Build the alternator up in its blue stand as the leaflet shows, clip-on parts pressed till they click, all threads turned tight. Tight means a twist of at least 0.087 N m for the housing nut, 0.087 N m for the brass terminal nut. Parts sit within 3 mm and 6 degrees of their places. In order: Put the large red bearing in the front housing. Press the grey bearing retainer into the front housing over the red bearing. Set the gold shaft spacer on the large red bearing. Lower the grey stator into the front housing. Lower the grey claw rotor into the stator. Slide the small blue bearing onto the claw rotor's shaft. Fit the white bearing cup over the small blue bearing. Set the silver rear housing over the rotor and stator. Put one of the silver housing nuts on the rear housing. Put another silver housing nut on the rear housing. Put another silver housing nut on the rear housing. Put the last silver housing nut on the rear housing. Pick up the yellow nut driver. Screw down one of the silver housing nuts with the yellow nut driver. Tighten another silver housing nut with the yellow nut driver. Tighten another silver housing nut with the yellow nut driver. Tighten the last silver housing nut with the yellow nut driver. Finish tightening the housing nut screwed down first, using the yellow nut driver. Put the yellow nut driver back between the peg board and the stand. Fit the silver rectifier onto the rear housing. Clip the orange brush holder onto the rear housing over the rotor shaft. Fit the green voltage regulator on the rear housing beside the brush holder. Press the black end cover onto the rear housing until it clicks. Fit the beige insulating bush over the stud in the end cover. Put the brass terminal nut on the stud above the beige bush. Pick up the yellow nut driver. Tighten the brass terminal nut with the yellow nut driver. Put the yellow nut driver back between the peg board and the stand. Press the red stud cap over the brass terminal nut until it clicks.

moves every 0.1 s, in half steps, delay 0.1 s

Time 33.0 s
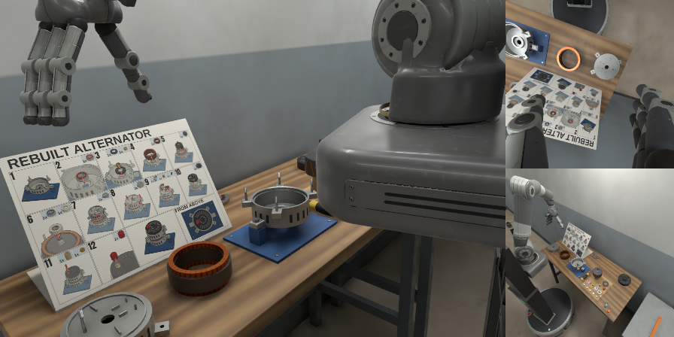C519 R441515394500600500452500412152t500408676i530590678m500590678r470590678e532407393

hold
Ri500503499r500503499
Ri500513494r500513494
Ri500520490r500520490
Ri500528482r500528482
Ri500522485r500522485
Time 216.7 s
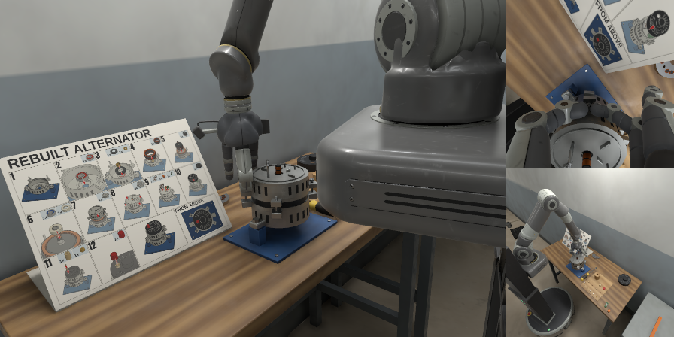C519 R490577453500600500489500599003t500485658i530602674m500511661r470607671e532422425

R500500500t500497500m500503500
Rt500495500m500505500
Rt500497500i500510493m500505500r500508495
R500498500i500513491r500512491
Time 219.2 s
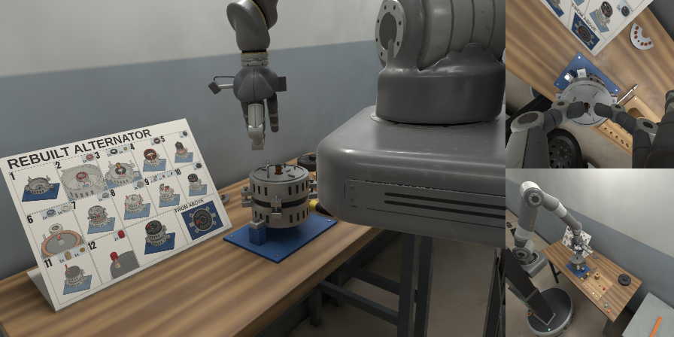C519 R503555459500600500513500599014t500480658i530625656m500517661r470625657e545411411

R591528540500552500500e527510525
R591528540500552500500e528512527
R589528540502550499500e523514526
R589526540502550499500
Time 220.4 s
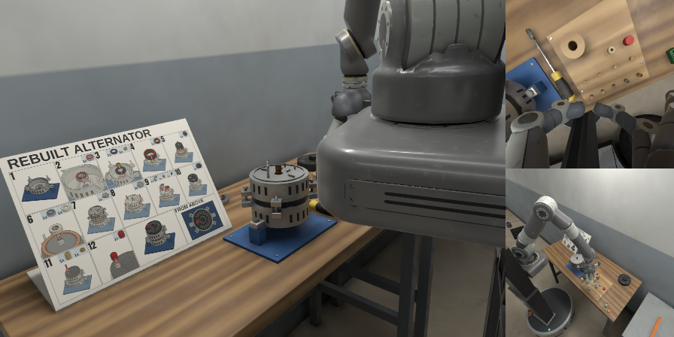C519 R563574487499600500597501524014t500480658i530625656m500517661r470625657e562423431

R584530538502548499500
R569536530502540499500
R554544523502530499500
R535550516501520497500
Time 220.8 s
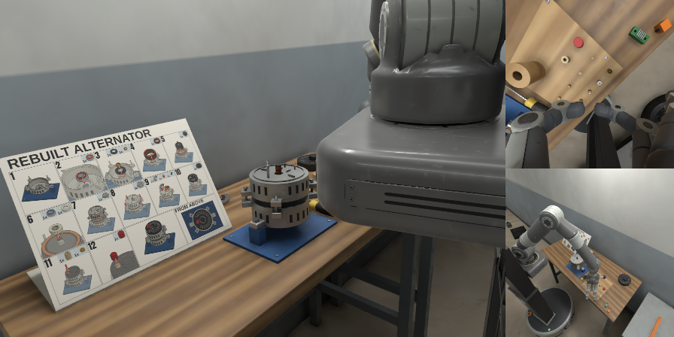C519 R582582496499600499599500484014t500480658i530625656m500517661r470625657e570434441

R520550508501510497500
R508542504502504499500
R502532499
R500520500
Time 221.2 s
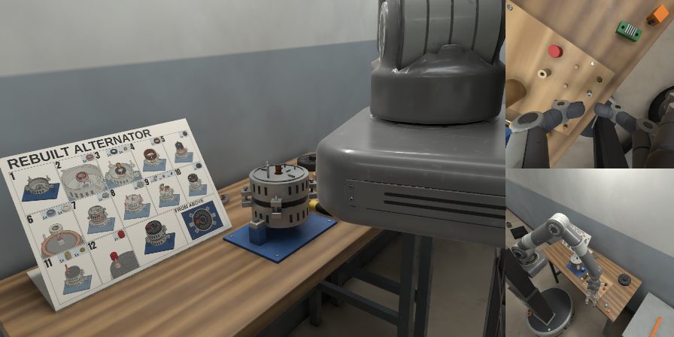C519 R586592498500600499597500477014t500480658i530625656m500517661r470625657e572440445

R498510501
hold
hold
hold
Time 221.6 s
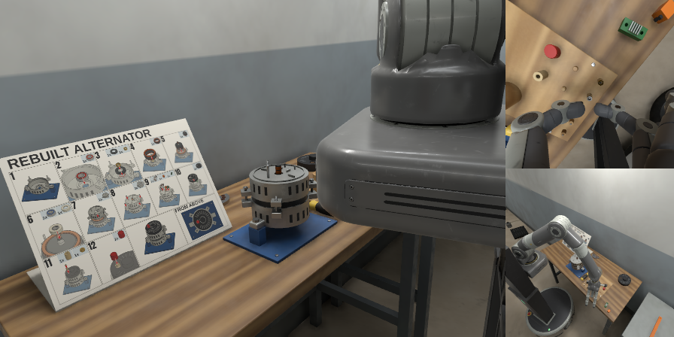C519 R586595498500600500597500477014t500480658i530625656m500517661r470625657e572442447

R500506500
R499512498
R499520498
R500524500
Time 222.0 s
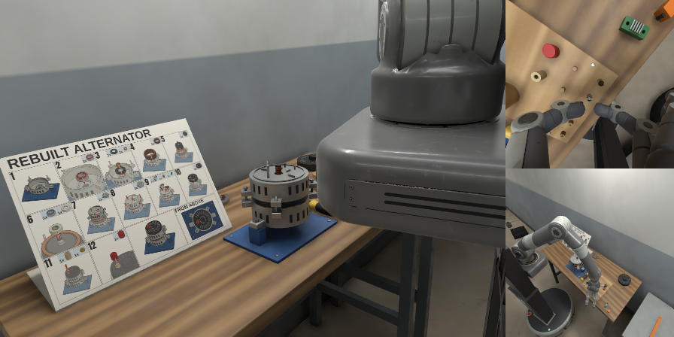C519 R586597497500600500597500477014t500480658i530625656m500517661r470625657e572443447

R500524500
R500520500
R500514500
R500508500
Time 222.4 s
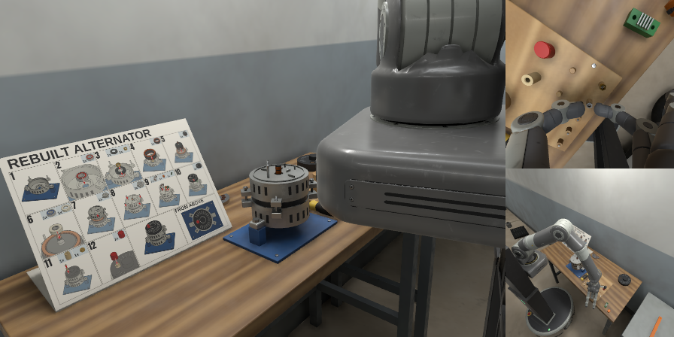C519 R586602498500600500597500477014t500480658i530625656m500517661r470625657e573447450

hold
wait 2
Rt500505500m500494500
hold
Rt500505500
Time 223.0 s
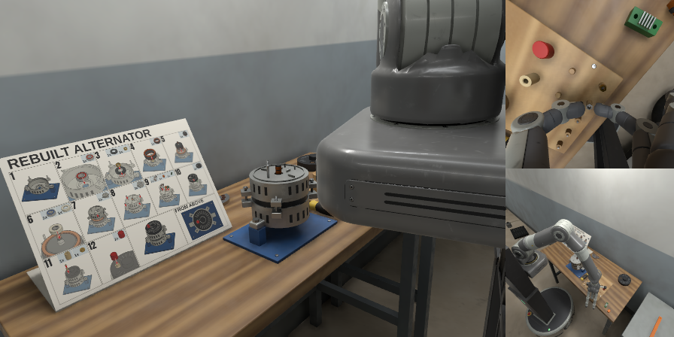C519 R586602498500600500597500477012t500481658i530625656m500516661r470625657e573448450

Rt500504500m500494499
Rt500504500
Rt500500499i500499501m500497498r500499501
Rt500502498i500494505m500495497r500494505
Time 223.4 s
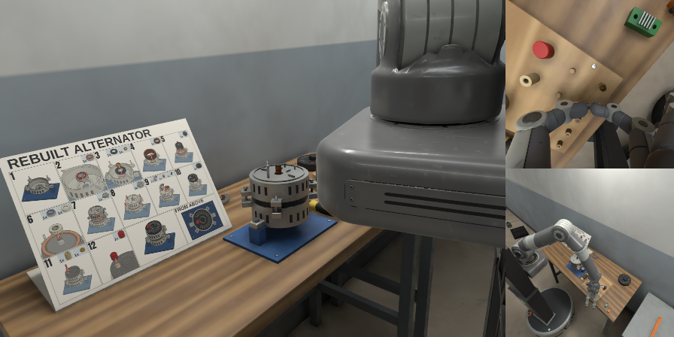C519 R586602498500600500597500477003t500485659i530625656m500511661r470625657e573447450

Ri500493506r500493506
Rt500504498i500492506m500494497r500493506
Ri500492506m500493497r500492506
Ri500492506r500492506
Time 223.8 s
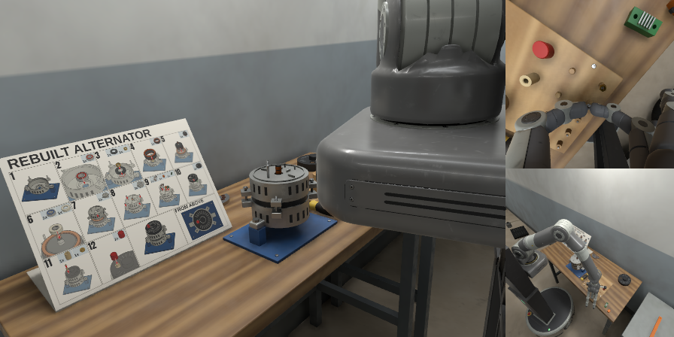C519 R586602498500600500597500477003t500484658i530619662m500510660r470619662e573448450

Ri500492505r500492506
Ri500492505r500492505
R500498500t500504497i500492505r500492505
R500496500i500492505r500492505
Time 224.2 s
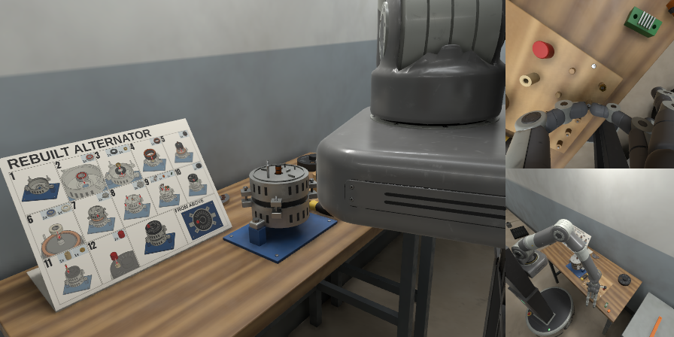C519 R586602497500600500597500477003t500484658i530609668m500510660r470610669e573448450

R497486499500498500500i500492505r500492504
R494474496500494500500i500491504r500494503
R487462492500486500500e500468479
R475456483500472500500i500495502r500496502e499460471
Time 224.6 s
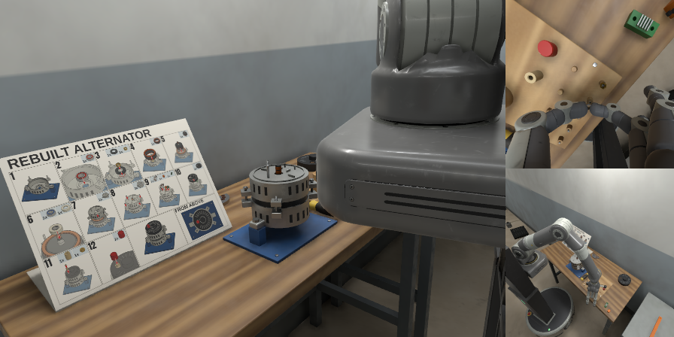C519 R586599497500600500598500479002t500484658i530599674m500510661r470600674e572445448

R463452470500454500500e493452465
R447452459500438500500e488448462
R436456451500428500500e487450460
R430458447498422501500e486454458
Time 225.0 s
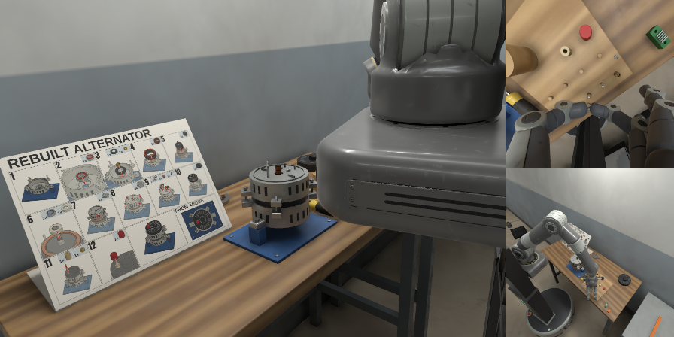C519 R577589491500600501599500513002t500484658i530595676m500510661r470596676e571434441

R430458447498418501500e488456456
R430458447498418501500e487458454
R430458445498418501500e490460455
R428458446498418501500e490462455
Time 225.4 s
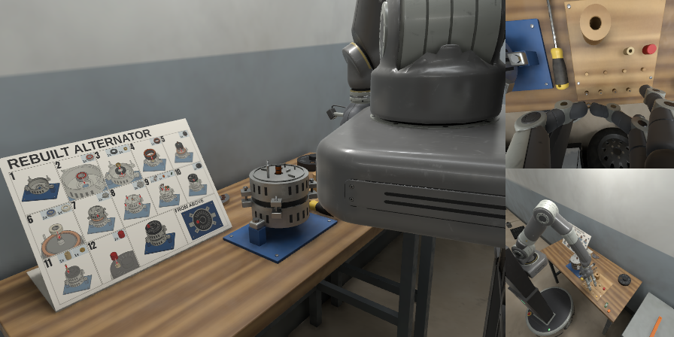C519 R560578477500600501566499575002t500484658i530595676m500510661r470596676e567421428

R428460446498418501500e490466455
R430460445498418501500e491470452
R430458447498420501500e493472452
R430458447498420501500e491474454
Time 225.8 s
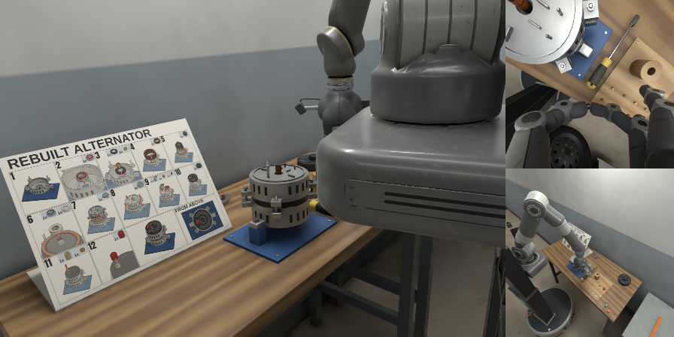C519 R546570466500600501515499599002t500484658i530594676m500510661r470596676e564415419

R430458447498418501500e491476454
R428458446498418501500e492478456
R428460446498420501500e490480457
R428460448498420501500
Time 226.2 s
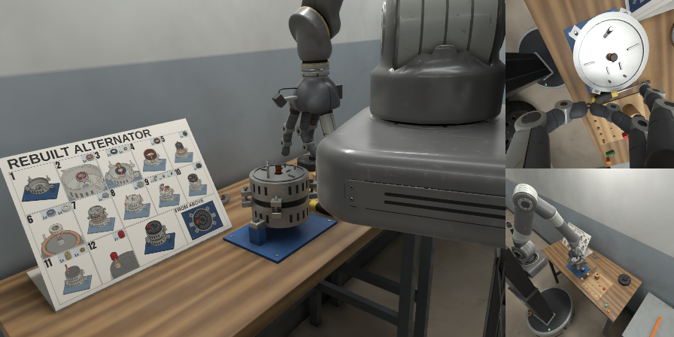C519 R528559452501600501446499584002t500484658i530594676m500510661r470596676e561408405

R431462449496420501500
R433466450496424501500
R440478457498434501500
R451500465498448501500
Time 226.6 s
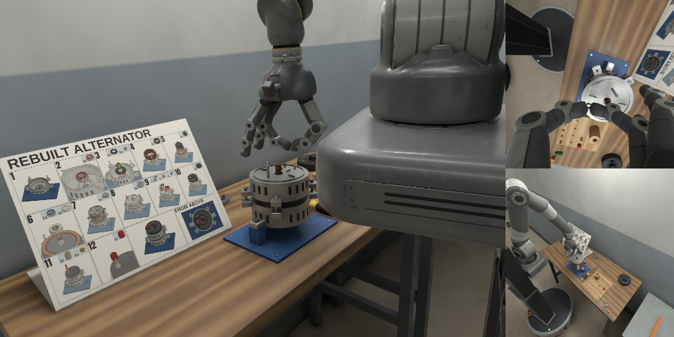C519 R515552442501600501410500544002t500484658i530594676m500510661r470596676e558405398

R465526478497464503500
R482548489497480503500
R492562496498492501500
R497566497
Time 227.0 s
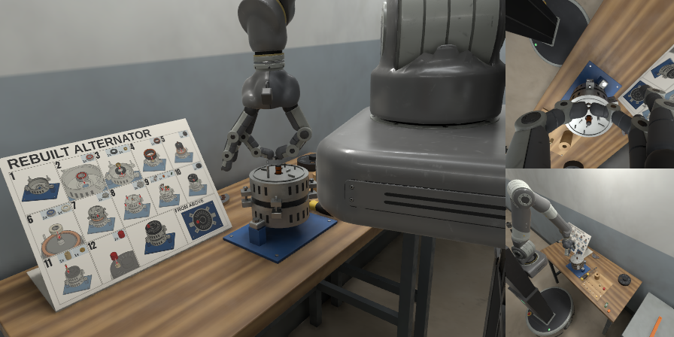C519 R508557436500600500401500515002t500484658i530594676m500510661r470596676e556408405

R497558499
R500544500e481522538
R500528500e488514523
R500514500e491506511
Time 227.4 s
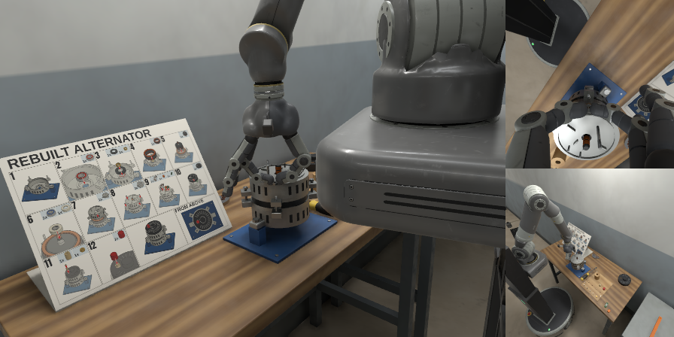C519 R507570436500600499401501514002t500484658i530594676m500510661r470596676e551414418

R500506500e495500504
Re497500499
hold
hold
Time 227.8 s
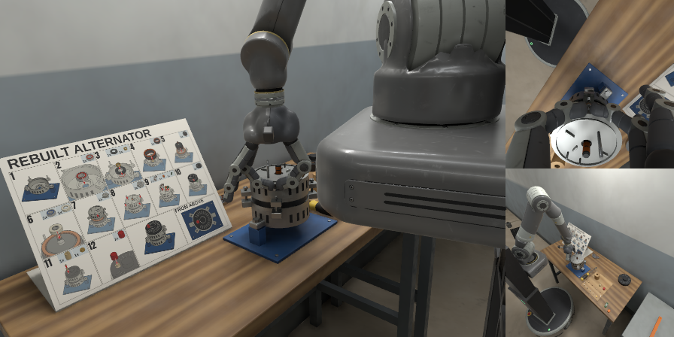C519 R507572436500600499401500514002t500484658i530594676m500510661r470596676e550415419

hold
hold
R500504500
R499508498
R499512498
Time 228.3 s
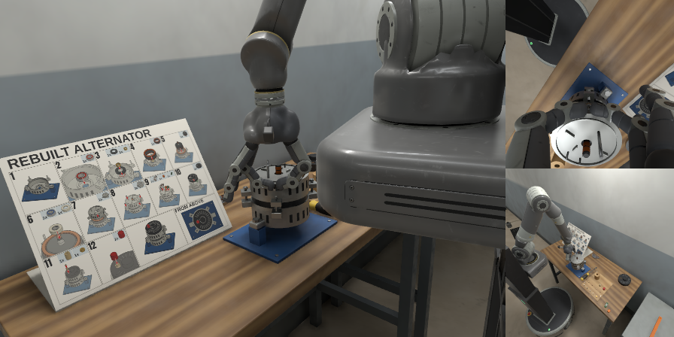C519 R507572436500600500401500514002t500484658i530594676m500510661r470596676e549416420

R501516497
R501516497
R500514500
R500510500
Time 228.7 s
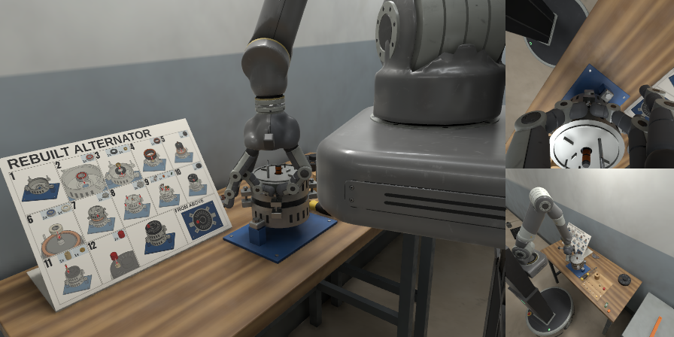C519 R507575436500600499401500514002t500484658i530594676m500510661r470596676e547417422

R500506500
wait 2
R500500500t500502499m500497499
R500498500t500501500m500499500
Rt500498500m500502500
Rt500497500m500503500
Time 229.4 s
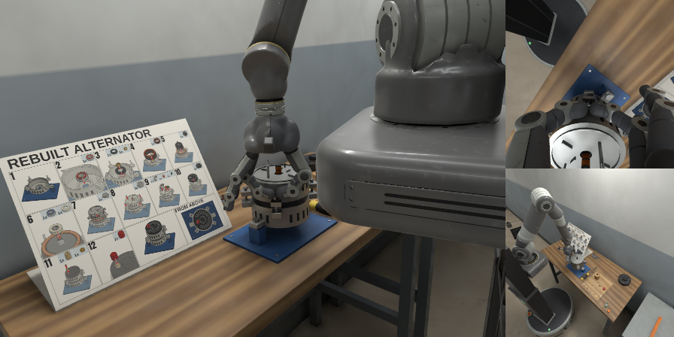C519 R507577436500600500401500514003t500484658i530594676m500510661r470596676e546418422

Rt500495500m500505500
Rt500498500i500514493m500506500r500514492
R500496500i500517491r500517490
R500492500i500520488r500519489
R502482499i500517488r500516489
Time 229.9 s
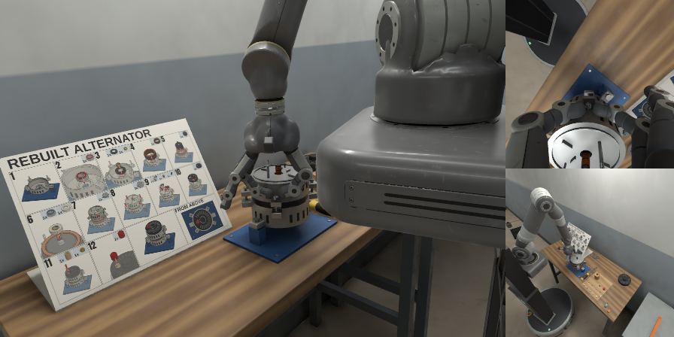C519 R507576436500600500401500514012t500481658i530605671m500516661r470606671e546418422

R502470499i500513490r500512491
R500460500i500509493m500500499r500508493
R500456500i500505496
R500464500500500500500
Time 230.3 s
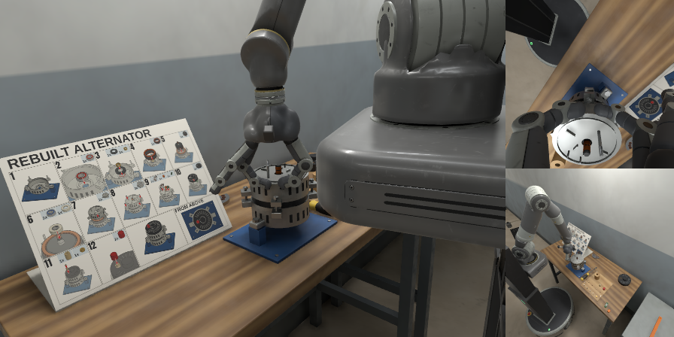C519 R507570436500600500401500514013t500481658i530622659m500517661r470622659e551414417

R500478500r500503497
R500490500
Rr500504496
hold
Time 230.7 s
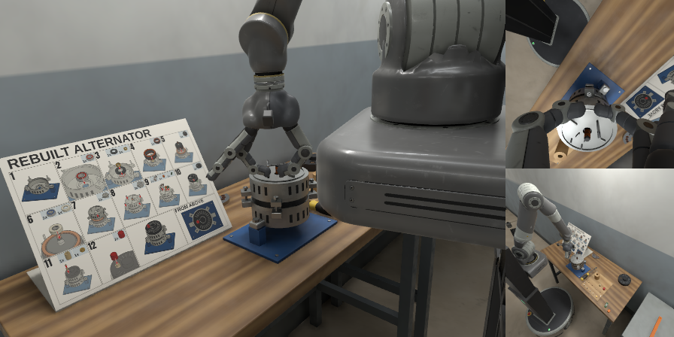C519 R507564435500600500401500514012t500481658i530624657m500517660r470622660e553411412

hold
Rt500497503m500502503r500504496
Rt500482514m500518514
Rt500458521m500545521
Rt500439517m500561516
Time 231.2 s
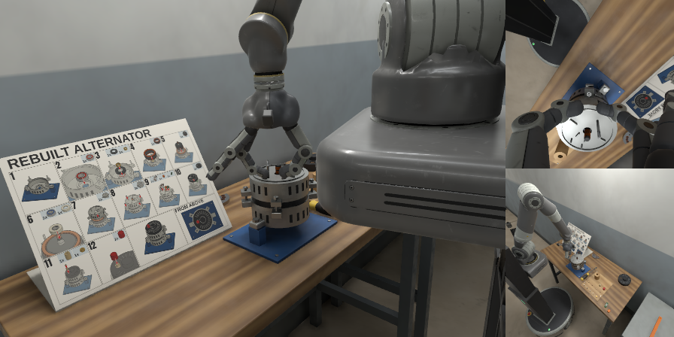C519 R507564436500600500401500514030t500473666i530624657m500526669r470622659e553411412

Rt500445507m500555505r500503497
Rt500461497m500534497
Rt500480495
Rr500503497
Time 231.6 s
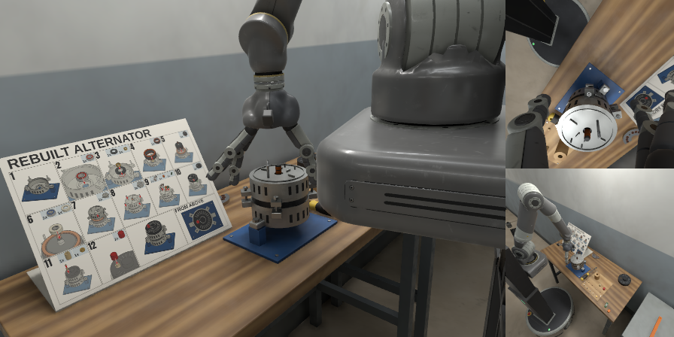C519 R507564436500600500401500514152t500411677i530624657m500589679r470621660e553411412

hold
R500496500t500506499m500492499e507500502
R498492501t500511500m500488500
R500484500t500511499m500489499
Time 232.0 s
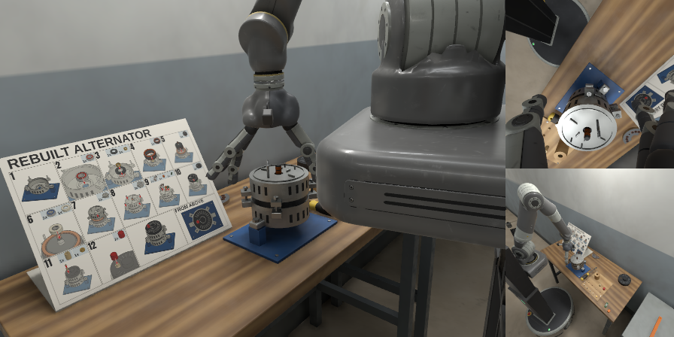C519 R507563436500600500401500514145t500415677i530624657m500582679r470620661e554411412

R500470500t500510499m500489499
R500454500t500508500m500489500
R500440500t500507500m500488500
R500430500t500506500m500487500
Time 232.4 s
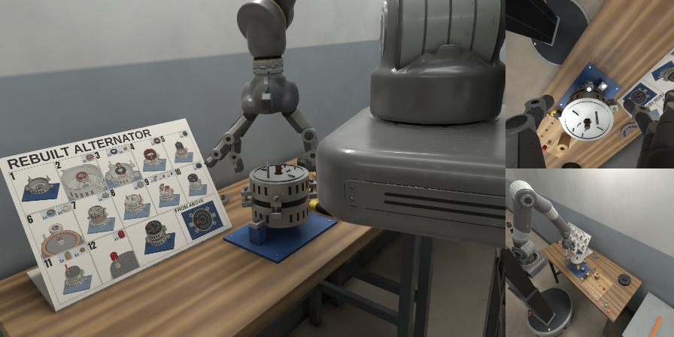C519 R507555436500600500401500514123t500424676i530624657m500571678r470620661e556408405

R500424500t500506499m500488500
R502426499t500507499m500488500
R502434499t500508499m500488500
R500436500t500509500m500488500
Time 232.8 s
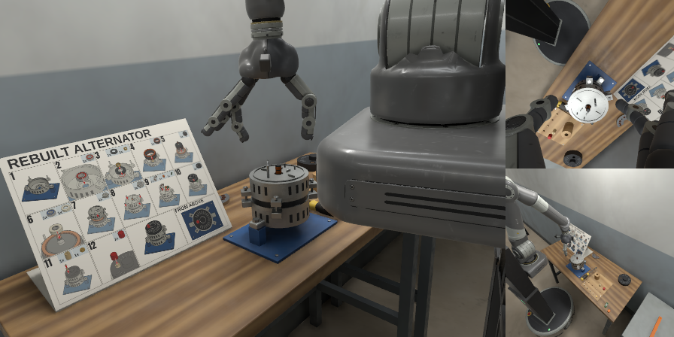C519 R507539436500600501401500514101t500431676i530624657m500556678r470620661e553402383

R498432501498502501500t500509500m500488500e454502410
R501432502498506501500t500510500m500488500e476504434
R511444509494516502500t500510500m500488500
R521464520492530502500t500510500m500488500
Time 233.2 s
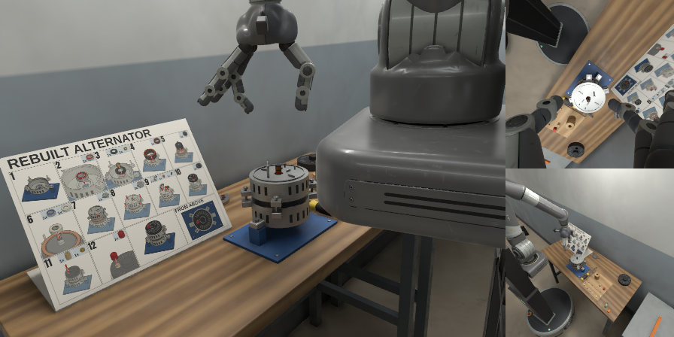C519 R508523436499600499402499520074t500443676i530624657m500540678r470620661e543402360

R531488532491548505500t500510500m500490500
R541506537488560508500t500512500m500495500
R550520543489570512500t500512500m500497500
R553530548490578514500t500512500
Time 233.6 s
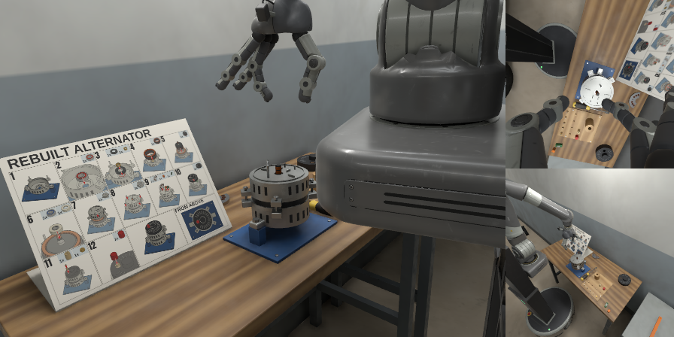C519 R515523443493600494416497555056t500453676i530624657m500532678r470620661e545401366

R553534546492578515500t500512500
R553532546494578515500t500503500m500494499
R552532544497580516500t500513497i500495504m500477493r500501499
R552532544501578516500t500502500i500500499m500499500r500504496
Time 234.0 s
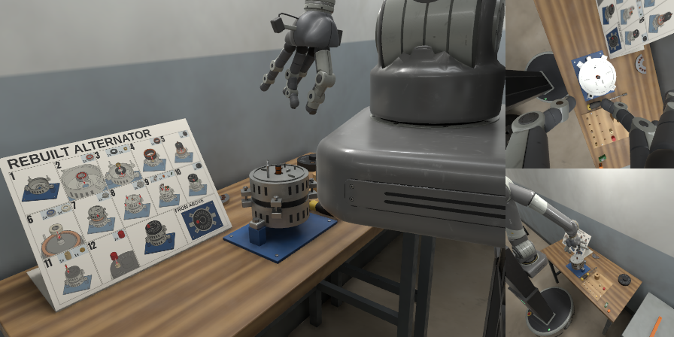C519 R526530454478597496464495593042t500463676i530624657m500528678r470620661e554401379

R552532542505578515500t500513497i500497503m500488496r500502498
R550532543507580515500t500500501i500503497m500513503r500503497
R549534541509578514500m500509502e507502508
R547536540513572513500i500501499r500503497e504502511
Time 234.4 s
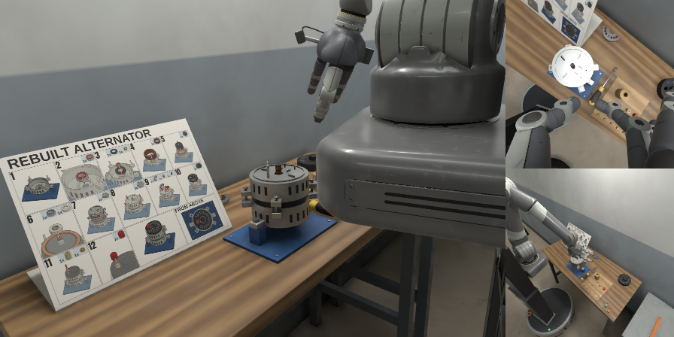C519 R537538464469594515526493596028t500471675i530623658m500522676r470618663e560402384

R536540533511560509500i500505496r500507494
R530544526510548505500i500505496
R520548517508532504500i500503497
R511548507504516501500r500503497
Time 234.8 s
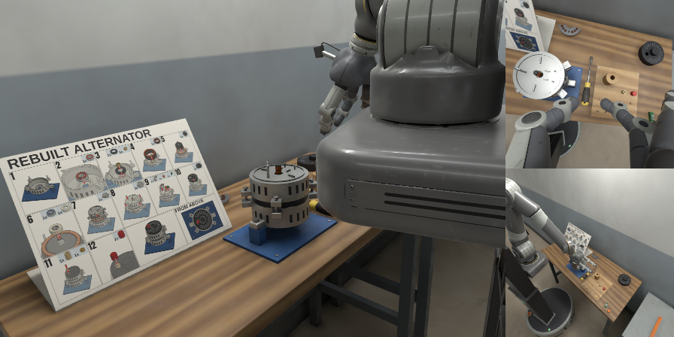C519 R545549472473590535565491575038t500468676i530625657m500530678r470624658e566404393

R506546504504510499500
R503536501i500503498
R499526498e542516524
R497524497i500502498e511512526
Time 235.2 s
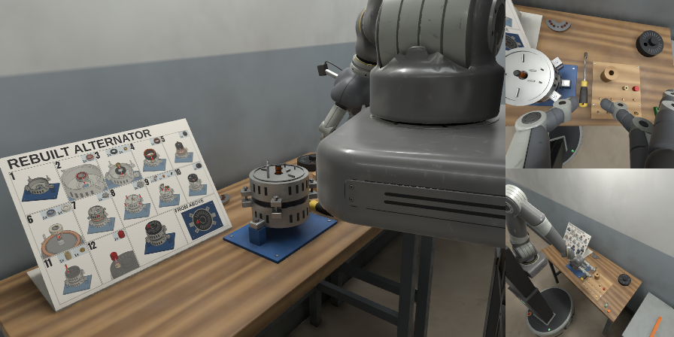C519 R546557472475589537569490572038t500468676i530624658m500530678r470624657e575408399

R497524499e488508527
R499524503e480508530
R501528502500500500500e478510537
R502540499e476518548
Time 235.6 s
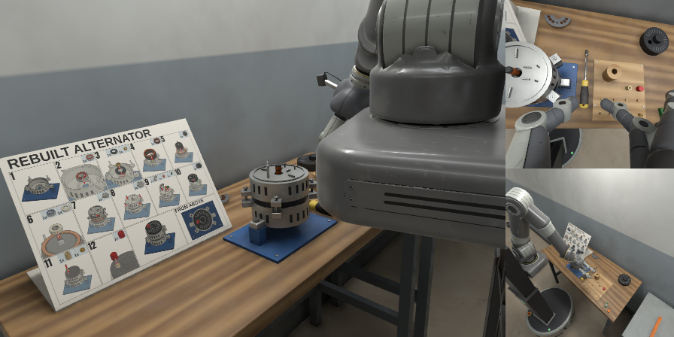C519 R546563472474589537568490572038t500468676i530625657m500530678r470624657e575410406

R500548500e472524557
R501556502e473532566
R503566501e472542576
R502570499e473550578
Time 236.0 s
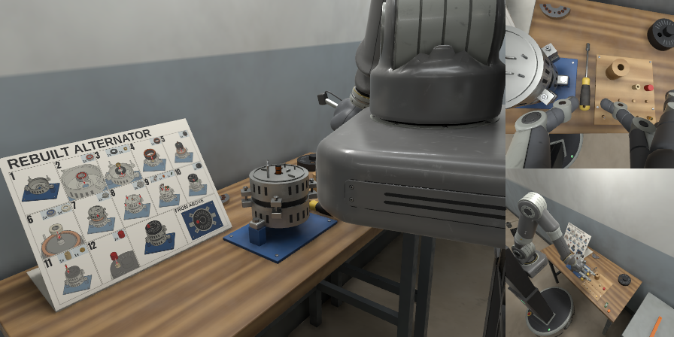C519 R546577472474589537568490572038t500468676i530625657m500530678r470624657e569419423

R500568500e477552573
R499558498e482548561
R501544497e487538544
R502530499e490526528
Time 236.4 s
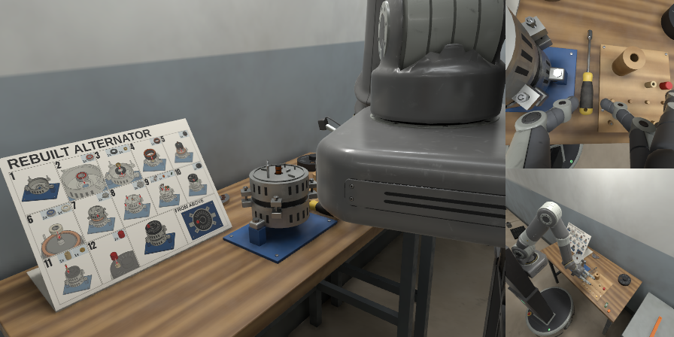C519 R546589472474589537568490572038t500468676i530625657m500530678r470624657e566428435

R500516500e492516515
R500506500e496506506
Re498502501
hold
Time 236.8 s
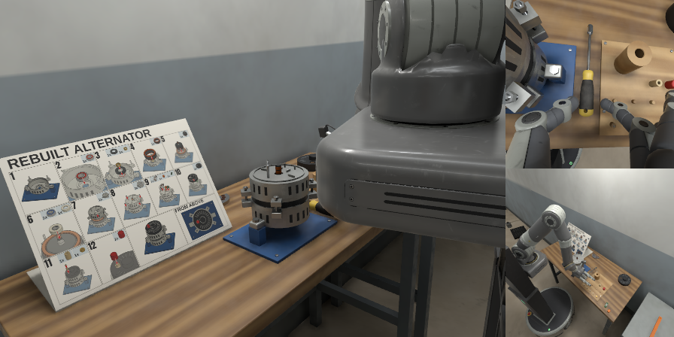C519 R546592472474589537568490572038t500468676i530625657m500530678r470624657e565432439

hold
R499512498
R499524496
R497530499e495528525
R499528498e499528523
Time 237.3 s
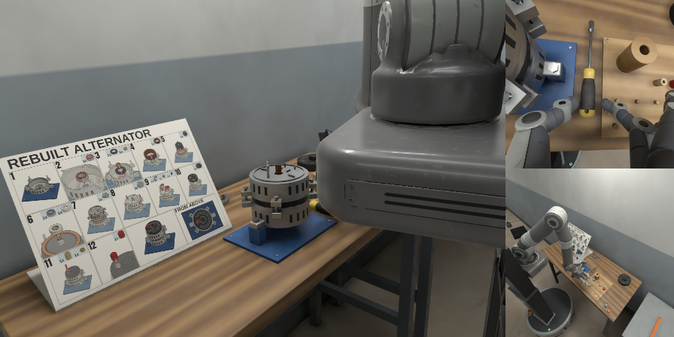C519 R546596472474589537568490572038t500468676i530625657m500530678r470625657e564434441

R504520501e501520516
R506512506e503512510
R509506508e508506504
R509502510e509502501
